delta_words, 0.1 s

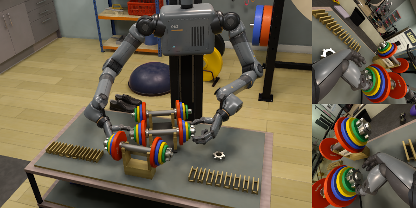R -173 893 1148, 96 28 -4, -17 49 -85, 60, tips 16 6 123, 27 83 124, 6 84 124, -13 40 66. L 119 859 1136, -97 23 5, -5 -42 91, 56, tips 18 -10 123, 27 -83 124, 6 -83 125, -13 -40 67. Base. Camera 1727, -3 53 85, 100 6 0

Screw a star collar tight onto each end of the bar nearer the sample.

R right 1 up 9 away 4 tipaway 11 close 1t502500500i500500500m500501500r500501499 L down 12 away 11 tipaway 0 open 2t499502501i500500500m500499500r500500500 B500500500
